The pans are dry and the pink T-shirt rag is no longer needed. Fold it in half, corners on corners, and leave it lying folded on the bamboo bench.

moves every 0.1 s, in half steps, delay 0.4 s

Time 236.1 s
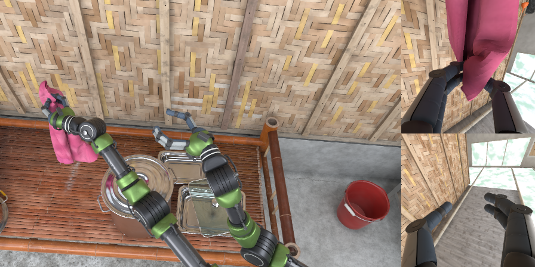C553 R495705408412476541458500409060t500461645i512538647m488538646e576791348 L386760473447511584415500447000t500508645i512494647m488495647e485789378

R502540496e501540502 L504538495e499538498
R502538496e501538502 L506536494e499538498
R502540496e501540502 L504540495e499540498
R502540496e501540502 L504540495e499540498
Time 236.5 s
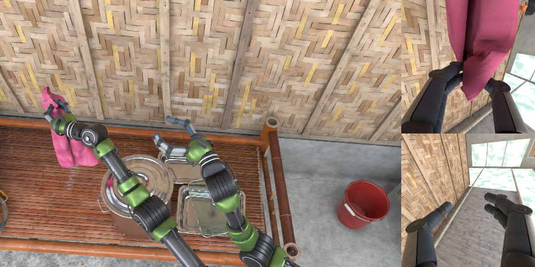C553 R495712408412476541458500409060t500461645i512538647m488538646e576800349 L386768473447511584415500447000t500508645i512494647m488495647e485797378

R503538498e503538501 L504538495e499536498
R503540498e503540501 L504538495e501538497
R505540497e501542502 L504540495e499540498
R504538495e501540502 L504538495e499540498
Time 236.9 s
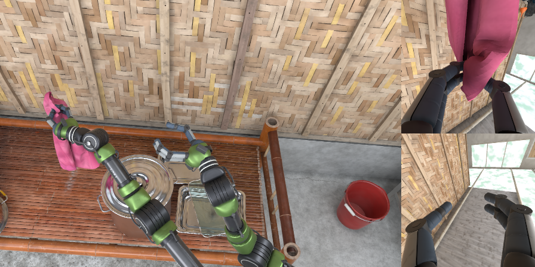C553 R495720408412476541458500409060t500461645i512538647m488538646e576807349 L386775473447511584415500447000t500508645i512494647m488495647e485805378

R502536496e501536502 L504536495e499536498
R502538496e502536499 L504536495e499536498
R502538496e503538501 L504538495e501538497
R502538496e503538501 L504538495e501536497
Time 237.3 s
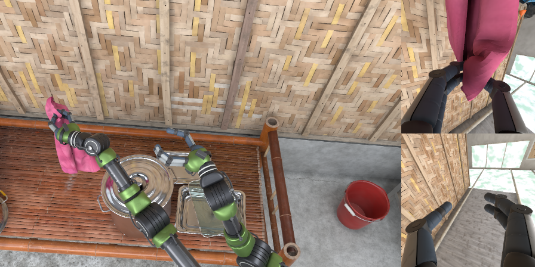C553 R495728408412476541458500409060t500461645i512538647m488538646e576814349 L386783473447511584415500447000t500508645i512494647m488495647e485812378

R503540498e503540501 L504538495e501538497
R503542498e501542502 L504538495e501540497
R503542498e501542502 L504540495e499542498
R502542496e501542502 L504540495e499544498
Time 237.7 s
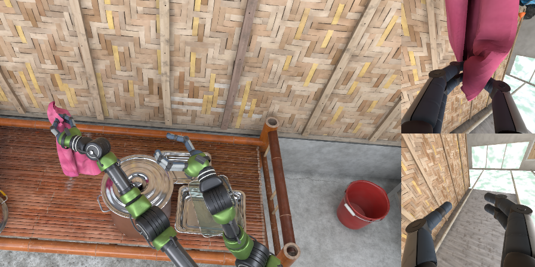C553 R495734408412476541458500409060t500461645i512538647m488538646e576821348 L386789473447511584415500447000t500508645i512494647m488495647e485818378

R502538496e502540499 L504538495e499540498
R502538496e502538499 L504536495e501536497
R502540496e503540501 L504538495e501538497
R503540498e503540501 L504538495e501536497
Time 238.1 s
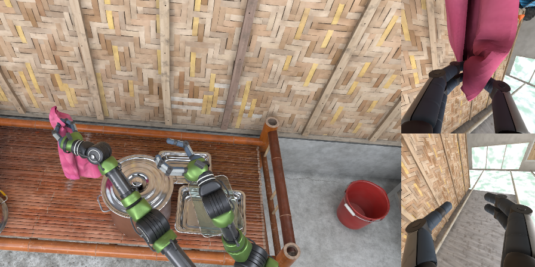C553 R495742408412476541458500409060t500461645i512538647m488538646e576828349 L386797473447511584415500447000t500508645i512494647m488495647e485826378

R503536498e503536501 L504536495e502528496
R503528498e504526500 L504526495e503514494
R504518495 L504516495e504508495
R502508496 L504508495e502504496
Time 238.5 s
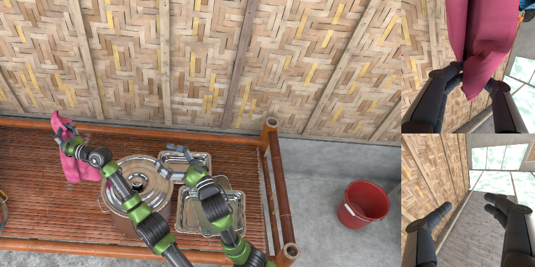C553 R495748408412476541458500409060t500461645i512538647m488538646e577835348 L386803473447511584415500447000t500508645i512494647m488495647e485833378

R502502496
hold
hold
L504498495
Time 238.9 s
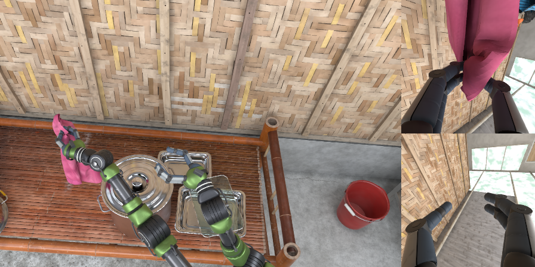C553 R495752408412476541458500409060t500461645i512538647m488538646e577839348 L386807473447511584415500447000t500508645i512494647m488495647e486835378

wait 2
R497490490488488516500 L516500504
R488480484477476529500 L530502513501498497500
R483468478464466546500 L544504525501496493500
R483464478456460553500 L554504529501494493500
R486462480449458557500 L557504532501494493500
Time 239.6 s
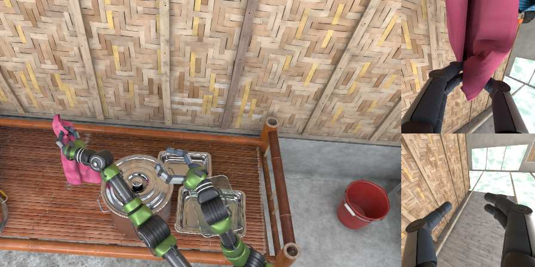C553 R495752408412476540458500409060t500461645i512538647m488538646e577839348 L386808473447511584415500447000t500508645i512494647m488495647e486835378

R490464487446458554500 L559506531501494493500
R495466491443460553500 L556508530500494491500
R499468494440462553500 L558506529500494491500
R501474497438464549500 L557506527500494491500
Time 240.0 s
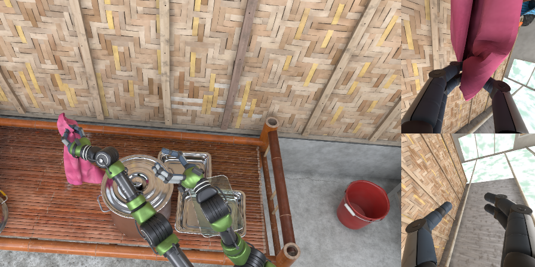C553 R491746404414457529485467407060t500461645i512538647m488538646e578836349 L394809479445513583417503444000t500508645i512495647m488495647e490838382

R503478501435464548500 L557508527501494493500
R503482505433464545500 L558508525501494493500
R503488510432466543500 L557506523501494493500
R502492512429468541500 L559506522502494492500
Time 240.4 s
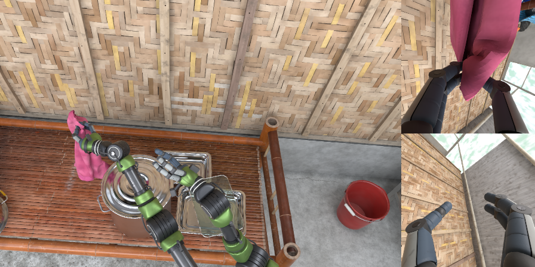C553 R490740404424442528521437425060t500461645i512538647m488538646e580832350 L404811485443516581419507441000t500508645i512495647m488495647e495836386

R502498512427470537500 L559506522502494492500
R501504513426470535500 L559508522502496492500
R499508514425470534500 L558508520500496491500
R497512511424470532500 L558510520500496491500
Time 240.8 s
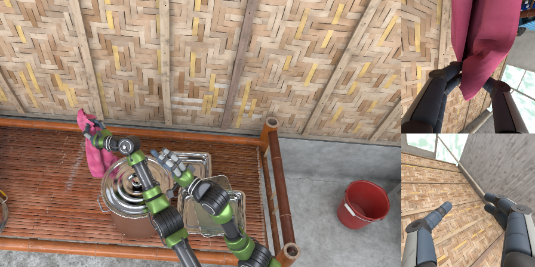C553 R490738406433436537548424456060t500461645i512538647m488538646e581829351 L412812489441518579422511439000t500508645i512495647m488495647e501836389

R497516506423470530500 L558508517502496492500
R494522501422470528500 L560508516502496492500
R491526500422470524500 L557510516502496492500
R489530497420470521500 L557510516502496492500
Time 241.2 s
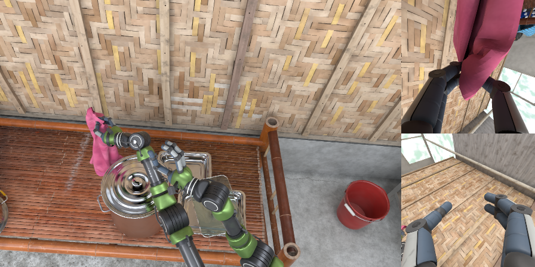C553 R490739409438443553568427502060t500461645i512538647m488538646e583825351 L421814494440521577424515437000t500508645i512495647m488495647e506834392

R491530492420472518500 L559508515502498492500
R489532485421472515500 L559510515501498493500
R491530480425474513500 L555510512501498493500
R492528477436476509500 L546506508501496495500
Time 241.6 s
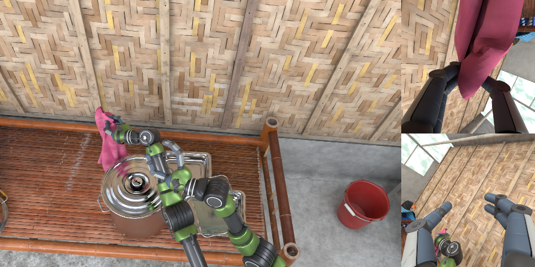C553 R488744410435461565574450545060t500461645i512538647m488538646e585822352 L431816497439523576426520435000t500508645i512495647m488496647e511834394

R494522478448482506500 L537504504
R497512486470488503500 L523502501501498497500
R500504491
hold
